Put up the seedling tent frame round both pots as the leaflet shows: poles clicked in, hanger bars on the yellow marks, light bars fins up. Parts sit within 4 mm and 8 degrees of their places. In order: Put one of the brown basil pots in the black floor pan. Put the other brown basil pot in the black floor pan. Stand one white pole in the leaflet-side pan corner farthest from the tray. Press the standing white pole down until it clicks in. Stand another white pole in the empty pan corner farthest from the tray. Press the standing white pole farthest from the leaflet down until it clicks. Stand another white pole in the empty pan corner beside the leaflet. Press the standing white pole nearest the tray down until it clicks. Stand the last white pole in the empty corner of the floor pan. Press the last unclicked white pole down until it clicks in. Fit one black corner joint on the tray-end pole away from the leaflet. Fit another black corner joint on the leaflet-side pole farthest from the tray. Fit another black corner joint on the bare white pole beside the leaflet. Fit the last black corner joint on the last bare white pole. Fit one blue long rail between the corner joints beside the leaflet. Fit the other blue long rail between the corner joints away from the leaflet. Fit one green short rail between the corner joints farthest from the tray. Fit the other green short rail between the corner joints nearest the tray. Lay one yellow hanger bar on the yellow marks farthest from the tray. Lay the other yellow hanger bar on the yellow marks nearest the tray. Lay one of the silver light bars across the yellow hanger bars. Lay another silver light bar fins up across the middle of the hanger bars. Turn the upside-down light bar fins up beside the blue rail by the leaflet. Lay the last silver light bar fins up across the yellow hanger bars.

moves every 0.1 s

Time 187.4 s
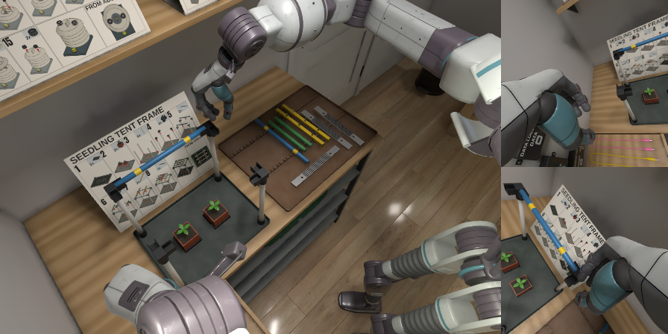C556 R478663408519598492407520531020t522538653i533578654m509579654e581623478 L461641277499600500592501461036t521470654i534414655m509414654e557571177

R540521534499481499500
R538526532499481499500
R536528531500481499500
R535531530500480500500
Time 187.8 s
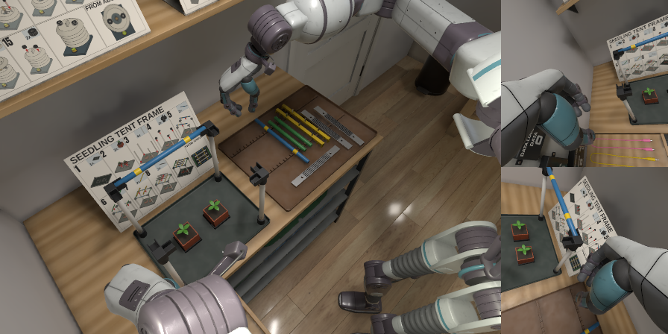C556 R495673422521598499402521504020t522538653i533578654m509579654e605622486 L461641277499600500592501461036t521470654i534414655m509414654e557571177

R534534529499481500500
R533536528499481499500
R531538527500481499500
R529540526500481500500
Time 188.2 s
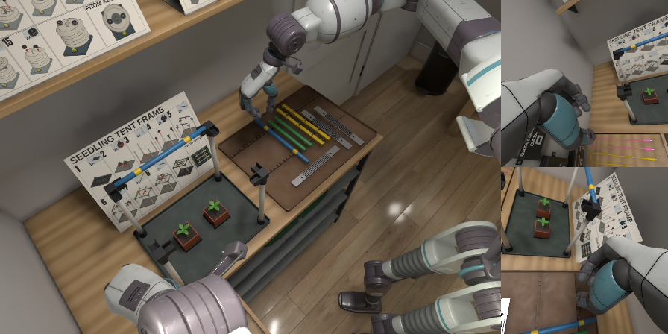C556 R508688434520598505405521476020t522538653i533578654m509579654e623618490 L461641277499600500592501461036t521470654i534414655m509414654e557571177

R527543524500481500500
R525544522500481500500
R523547520500481500500
R520548517500482500500
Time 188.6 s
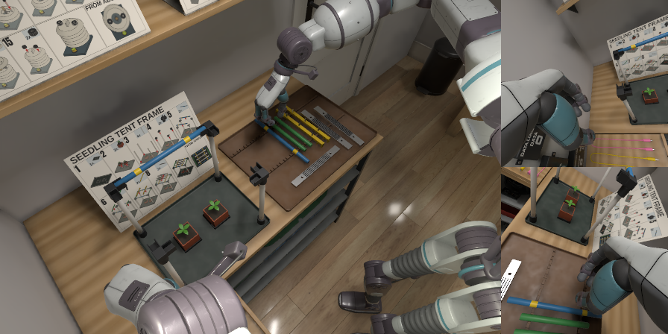C556 R519707444518598511415521451020t522538653i533578654m509579654e632616490 L461641277499600500592501461036t521470654i534414655m509414654e557571177

R517550515500484500500
R514550512500487500500
R510548509500492500500
R506542505500496500500
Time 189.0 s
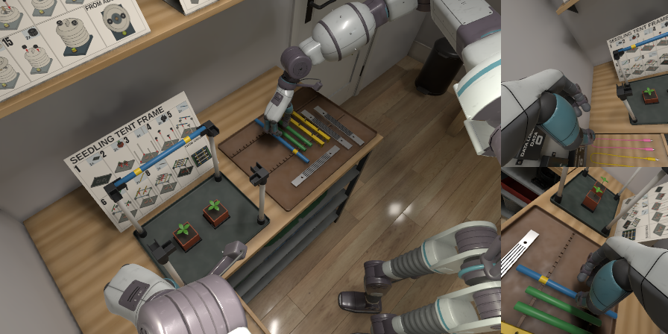C556 R525728449516598514426521436020t522538653i533578654m509579654e630619490 L461641277499600500592501461036t521470654i534414655m509414654e557571177

R502530501
R500518500
R500507500
hold
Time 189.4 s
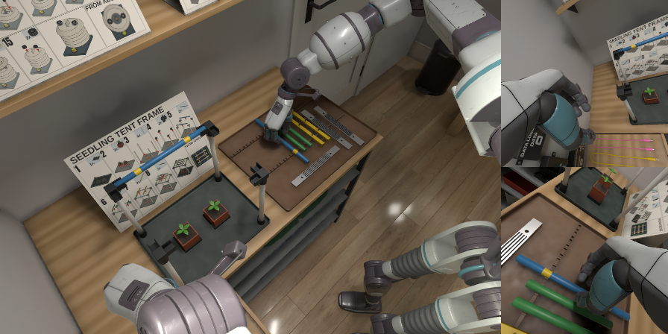C556 R525737450515598514427521435020t522538653i533578654m509579654e628622490 L461641277499600500592501461036t521470654i534414655m509414654e557571177

hold
hold
R499504500
R499508500500499499500
